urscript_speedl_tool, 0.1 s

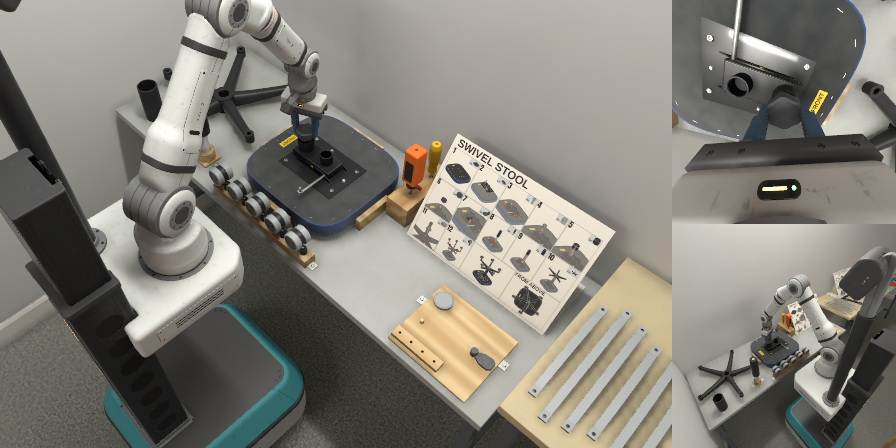R -79 1133 1210, 1 100 0, -93 1 36, 43. Base. Camera 1965, 0 79 62, 100 0 0

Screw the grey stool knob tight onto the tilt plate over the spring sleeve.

speedl(in_tool([0.000, 0.000, 0.000, 0.00, 0.00, 0.00]), a=5)
rq_move(123)
set_base([0.000, 0.000, 0.00])
